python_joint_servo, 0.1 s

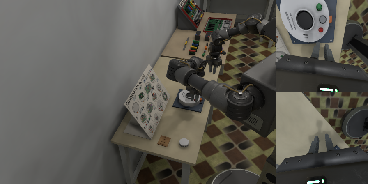R joints 95 24 -125 75 -59 12 53, 604 -274 107, 0 0 -100, -100 0 0, 22. L joints 87 2 -111 86 -68 -2 100, 496 28 89, 1 0 -100, -97 -26 -1, 17. Torso joints 805. Base. Camera -306 984 1227, 64 -41 -65, -60 -79 -9
right.servo_j([1.651, 0.418, -2.176, 1.306, -1.029, 0.216, 0.923])
right.gripper.move(0.022)
left.servo_j([1.521, 0.027, -1.940, 1.502, -1.195, -0.032, 1.739])
left.gripper.move(0.017)
torso.move(0.805)
base.move(0.000, 0.000, 0.000)

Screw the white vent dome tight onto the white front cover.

left.servo_j([1.505, 0.165, -1.940, 1.716, -1.201, -0.115, 1.800])
left.gripper.move(0.057)
